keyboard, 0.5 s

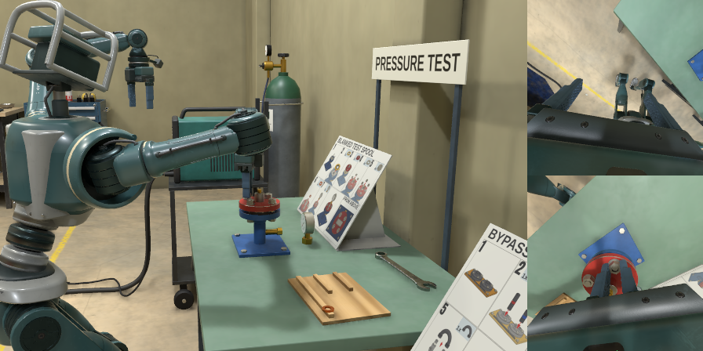R -45 348 1415, 1 100 1, 17 -1 99, 18. L -405 121 1711, 0 100 0, 65 0 -76, 110. Base. Camera 499, 0 21 98, 100 0 0

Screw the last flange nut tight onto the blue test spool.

R> e52 x8
